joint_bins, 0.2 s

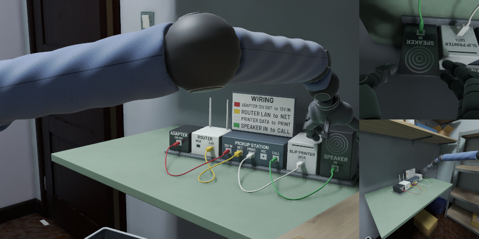R joints 116 58 -122 84 -31 8 12, 1043 -494 142, 71 28 -64, -37 93 0, 97, tips 0 -61 176, 15 59 178, -15 60 178. Torso joints 543. Base. Camera -67 -1240 474, 58 78 -22, 80 -60 0

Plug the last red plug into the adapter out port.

124 122 129 121 130 129 129 165 128 127 128 128 129 128 128 128 128 129 128 128 128
